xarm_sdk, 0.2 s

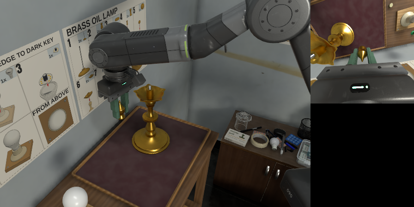R 652 -278 207, 1 0 -100, 69 72 1, 27. Camera 615 351 693, -9 -80 -59, -99 11 0
arm.set_servo_cartesian([652.0, -278.5, 207.5, 179.7, 0.1, 136.1])
arm.set_gripper_position(207)

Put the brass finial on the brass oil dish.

arm.set_servo_cartesian([636.0, -291.1, 253.0, 180.2, 0.1, 144.2])
arm.set_gripper_position(0)
